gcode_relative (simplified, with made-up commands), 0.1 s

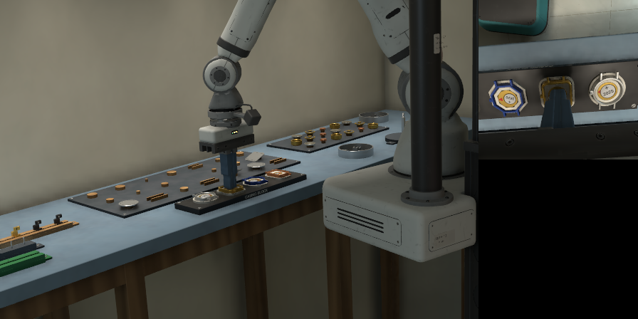R 315 311 28, 0 0 -100, -19 98 0, 0. Camera -1034 1130 454, 82 -52 -23, -54 -84 -6

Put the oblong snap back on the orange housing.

G91 G1 X6.6 Y-4.0 Z5.8 A0.1 B0.8 C0.0 S0.3
